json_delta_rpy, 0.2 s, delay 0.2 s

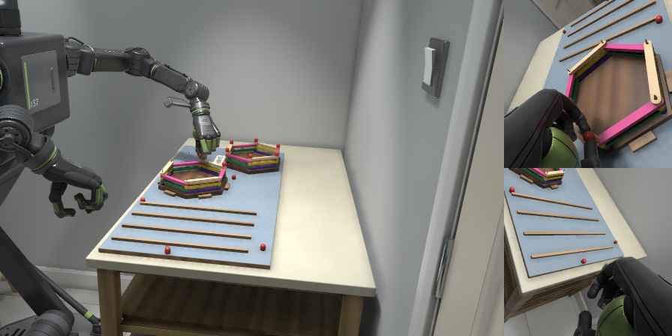R 352 -342 140, 1 0 -100, 76 65 1, 8, tips 18 30 107, 18 64 108, 7 43 74, -10 40 66, -21 39 60. L 460 280 68, 1 0 -100, -50 86 -1, 3, tips 19 -33 106, 18 -59 109, 7 -44 68, -10 -41 60, -21 -40 55. Base. Camera 760 -1135 557, -9 94 -34, 99 11 5

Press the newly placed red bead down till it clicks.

{"left": {"position": {"x": -4.8, "y": 5.6, "z": 1.5}, "rotation": {"roll": -0.6, "pitch": 0.4, "yaw": 0.0}, "grip": 0.09, "thumb": {"thumb_x": -1.1, "thumb_y": -2.2, "thumb_z": -0.1}, "middle": {"middle_x": 0.0, "middle_y": 0.0, "middle_z": 3.5}, "ring": {"ring_x": 0.0, "ring_y": 0.0, "ring_z": 1.0}, "little": {"little_x": -0.4, "little_y": 0.5, "little_z": 2.3}}}
